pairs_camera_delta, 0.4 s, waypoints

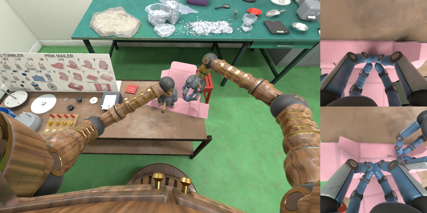R 181 -55 946, -33 71 62, -54 -68 49, 5, tips 0 -13 176, 10 0 175, 0 12 176, -10 0 175. L 54 -34 968, 7 27 96, -86 51 -8, 14, tips 0 16 177, 15 0 176, -1 -18 179, -18 -1 179. Base. Camera 857, 0 -52 -85

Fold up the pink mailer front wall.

R: position x=-6 y=+1 z=+2 rotation rx=-1.1 ry=+1.0 rz=-1.2 grip=+9 thumb thumb_x=+0 thumb_y=-4 thumb_z=+3 index index_x=+6 index_y=+0 index_z=+4 middle middle_x=+0 middle_y=+5 middle_z=+4 ring ring_x=-7 ring_y=+0 ring_z=+4 | L: position x=-1 y=+2 z=+3 grip=+3 thumb thumb_x=+0 thumb_y=+2 thumb_z=+1 index index_x=+4 index_y=+0 index_z=+3 middle middle_x=+0 middle_y=+0 middle_z=+0 ring ring_x=+1 ring_y=+0 ring_z=+0 | base forward=+0 left=+0 turn_left=+0.0
